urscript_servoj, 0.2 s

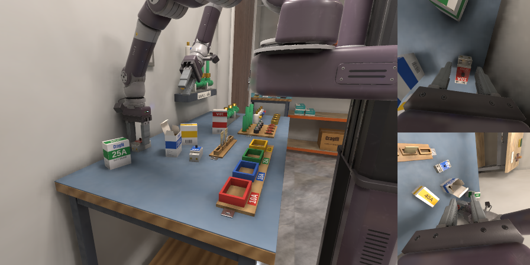R joints 5 27 29 104 66 51 -63, 410 -63 1068, -1 71 -70, 0 70 71, 32. L joints -16 74 4 65 0 37 -79, 546 45 888, -1 0 -100, 100 -9 -1, 56. Torso joints 842. Base. Camera 56 609 1121, 39 -88 -28, -91 -41 0
servoj([0.0929, 0.4686, 0.5053, 1.8073, 1.1512, 0.8886, -1.0933]) # right
rq_move(167) # right
servoj([-0.2879, 1.2917, 0.0649, 1.1407, 0.0002, 0.6491, -1.3708]) # left
rq_move(103) # left
set_torso([0.842])
set_base([0.000, 0.000, 0.0000])

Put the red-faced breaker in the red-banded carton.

servoj([-0.2879, 1.3287, 0.0692, 1.1136, -0.0003, 0.6294, -1.3706]) # left
set_base([0.000, 0.000, -0.0001])
